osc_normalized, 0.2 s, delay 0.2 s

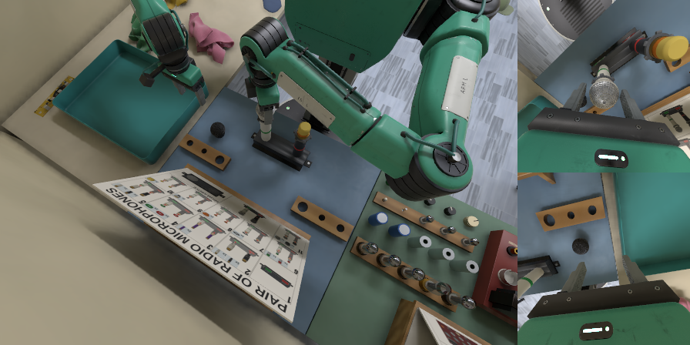R 469 -293 158, 1 0 -100, 0 -100 0, 70. L 419 -56 200, 0 0 -100, 73 69 1, 65. Base. Camera 735 149 745, -26 -21 -94, -54 84 -4

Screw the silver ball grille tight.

[0.000, 0.000, 0.000, 0.000, 0.000, 0.000, -0.27, -0.003, 0.001, -0.004, 0.001, 0.001, 0.653, -0.19, 0.000, 0.000, 0.000]
